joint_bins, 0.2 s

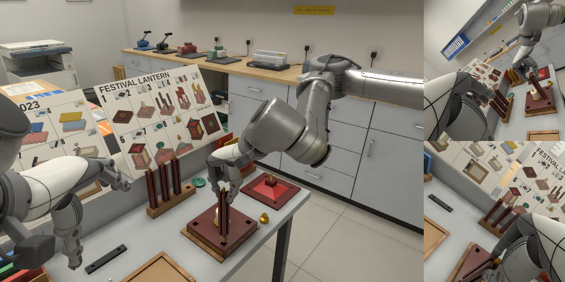R joints 86 29 -82 125 50 -97 113, 534 73 184, 0 0 -100, 100 0 0, 7, tips 16 33 134, 17 64 135, 7 49 68, -11 46 60. L joints 48 107 -41 119 146 -41 -48, 522 352 304, 17 -29 -94, -48 81 -34, 104, tips 9 10 133, 25 -112 135, 6 -113 135, -11 -113 131. Torso joints 699. Base. Camera 187 463 584, 63 -64 -45, -72 -69 -2

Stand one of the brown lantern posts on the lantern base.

126 127 126 128 125 128 129 0 128 128 128 128 128 128 128 128 128 128 128 128 128 128 128 128 128 128 128 255 128 128 128 128 128 128 128 128 128 128 128 128 128 128 128 128
